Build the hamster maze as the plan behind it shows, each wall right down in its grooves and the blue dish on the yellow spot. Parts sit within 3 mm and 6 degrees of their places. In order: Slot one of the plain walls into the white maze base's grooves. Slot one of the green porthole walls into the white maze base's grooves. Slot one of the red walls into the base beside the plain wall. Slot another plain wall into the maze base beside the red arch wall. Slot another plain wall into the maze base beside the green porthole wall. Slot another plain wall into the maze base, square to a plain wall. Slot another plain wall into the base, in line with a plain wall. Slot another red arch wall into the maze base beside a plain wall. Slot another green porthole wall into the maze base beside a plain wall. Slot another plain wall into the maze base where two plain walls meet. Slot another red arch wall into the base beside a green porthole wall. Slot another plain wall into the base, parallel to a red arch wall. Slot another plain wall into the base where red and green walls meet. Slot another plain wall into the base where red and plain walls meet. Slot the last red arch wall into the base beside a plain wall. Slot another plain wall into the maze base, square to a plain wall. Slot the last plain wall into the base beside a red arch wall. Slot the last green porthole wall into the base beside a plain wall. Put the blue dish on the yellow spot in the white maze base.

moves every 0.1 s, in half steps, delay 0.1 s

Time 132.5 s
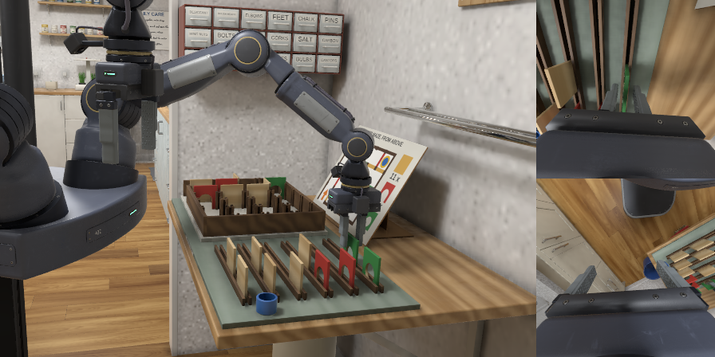C513 R452541443500600500522500598110e378456436 L552608544500600500596500527027e490503559

hold
hold
hold
L497492501
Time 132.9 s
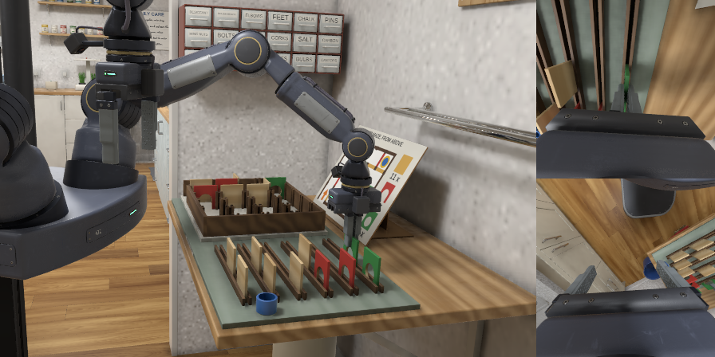C513 R452541443500600500522500598110e378456436 L552608544500600500596500527005e490503559

L499478502
L499456502
L496426507
L490406517
